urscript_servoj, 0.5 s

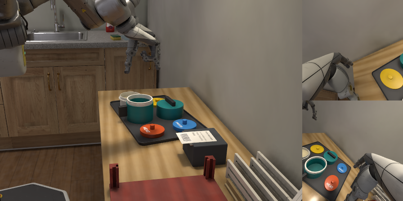R joints 10 137 -31 137 72 -18 62, 475 -458 271, 0 0 -100, 100 0 0, 69, tips 9 -8 134, 17 107 135, 7 47 81, -11 44 71. L joints 112 32 -102 82 -99 59 -100, 673 -44 222, 0 0 -100, -100 0 0, 104, tips 9 10 133, 26 -112 135, 6 -113 135, -11 -44 71. Torso joints 692. Camera 62 -1406 541, 40 85 -35, 91 -42 1
servoj([0.1678, 2.3989, -0.5388, 2.3938, 1.2520, -0.3099, 1.0873]) # right
rq_move(86) # right
set_thumb([0.009, -0.008, 0.134]) # right
set_index([0.017, 0.107, 0.135]) # right
set_middle([0.007, 0.047, 0.081]) # right
set_ring([-0.011, 0.044, 0.071]) # right
servoj([1.9490, 0.5592, -1.7801, 1.4348, -1.7357, 1.0361, -1.7476]) # left
rq_move(0) # left
set_thumb([0.009, 0.010, 0.133]) # left
set_index([0.026, -0.112, 0.135]) # left
set_middle([0.006, -0.113, 0.135]) # left
set_ring([-0.011, -0.044, 0.071]) # left
set_torso([0.692])

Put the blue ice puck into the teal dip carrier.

servoj([0.1589, 2.3774, -0.5278, 2.3881, 1.2317, -0.3261, 1.0998]) # right
rq_move(158) # right
set_thumb([0.013, 0.012, 0.134]) # right
set_index([0.016, 0.085, 0.136]) # right
set_middle([0.007, 0.047, 0.080]) # right
set_ring([-0.011, 0.043, 0.071]) # right
set_ring([-0.011, -0.043, 0.071]) # left
